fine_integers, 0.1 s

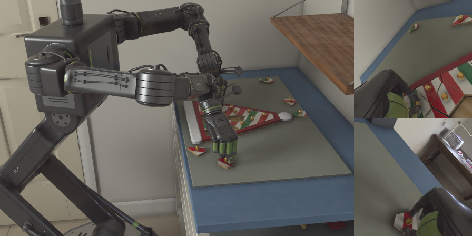R 500 -51 31, 0 -1 -100, 65 -76 0, 12, tips 15 27 124, 16 66 126, 7 44 74, -10 40 66, -22 39 60. L 414 289 42, 0 -1 -100, -5 -100 1, 1, tips 15 -35 124, 16 -57 126, 6 -45 63, -10 -43 56, -22 -42 51. Base. Camera 713 -1231 757, -26 86 -44, 96 27 -4
49992,-5117,3082,29441,10869,-87,1216,1545,2741,12438,1551,6559,12581,660,4356,7383,-960,4031,6619,-2157,3938,5954,41443,28919,4167,31323,-861,-34,114,1533,-3496,12398,1589,-5687,12558,642,-4533,6257,-1008,-4345,5551,-2203,-4211,5061,0,0,0

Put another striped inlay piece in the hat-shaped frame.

49996,-5119,3081,29442,10867,-89,1246,1550,2751,12439,1529,6631,12579,657,4362,7399,-965,4025,6557,-2142,3939,5958,41604,29037,4138,31316,-872,-30,31,1701,-4846,11966,1837,-4242,12038,639,-4530,6239,-1021,-4372,5535,-2166,-4210,5057,-1,1,0
